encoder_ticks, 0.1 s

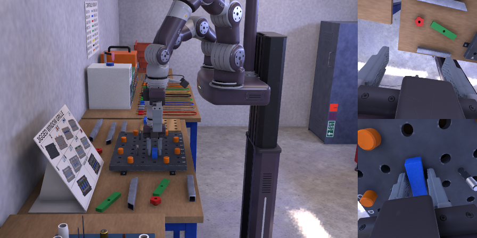R joints -41 57 35 79 7 9 -56, 339 62 51, 0 2 -100, 100 0 0, 34. L joints 43 8 42 93 0 37 -43, 322 434 301, 0 0 -100, 0 -100 0, 94. Torso joints 884. Base. Camera 309 1671 692, -4 -96 -29, -100 4 2
1579,2694,2443,2944,2124,2151,1416,34,2537,2139,2526,3105,2048,2470,1559,94,884,0,0,2048

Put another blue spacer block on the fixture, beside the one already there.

1580,2691,2444,2947,2123,2152,1416,40,2537,2139,2526,3105,2048,2470,1559,94,884,0,0,2048
